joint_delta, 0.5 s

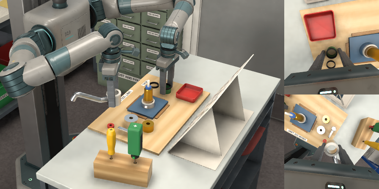R joints 111 54 -85 108 -72 106 -146, 537 -312 180, 2 1 -100, 39 -92 0, 53. L joints 104 25 -99 105 -79 84 -100, 562 65 30, 0 0 -100, 1 -100 0, 57. Torso joints 596. Camera 1344 -1508 1150, -42 72 -55, 86 51 1

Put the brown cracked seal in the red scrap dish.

R501498500498501503500490 L571479547453583565483500
